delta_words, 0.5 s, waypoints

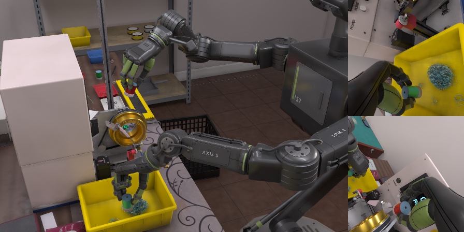R -125 499 1016, -36 93 -9, -59 -31 -75, 22, tips 15 28 124, 24 63 125, 6 66 125, -10 43 56, -22 42 51. L -129 722 766, -23 91 -35, 85 1 -53, 22, tips 16 -27 124, 24 -64 125, 6 -65 126, -10 -42 56, -22 -42 51. Camera 811, 0 52 86, 100 0 0

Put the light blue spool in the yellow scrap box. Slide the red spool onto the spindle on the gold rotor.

R left 16 down 10 near 12 tipnear 1 ccw 1 tipleft 2 close 15t501513497i499494498m500495498r500499500l500500500 L left 5 down 42 near 2 tipaway 0 close 15t500487497i499506498m499507497r499499500l501501500
